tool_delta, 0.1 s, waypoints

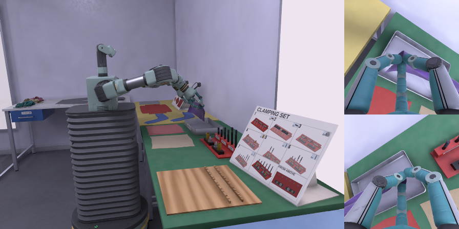R 190 286 1652, 70 71 0, -56 56 -61, 7, tips 0 2 144, 11 7 145, -16 9 145. L 140 293 1883, 66 71 25, 74 -56 -37, 2, tips 0 11 145, 7 -4 144, -6 -4 144. Base. Camera 486, -1 20 98, 100 3 0

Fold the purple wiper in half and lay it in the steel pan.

R506470529507504501496t500502499i496498498m503498499 L516524531500500500498t500490495i488506493m513507492 B500501500
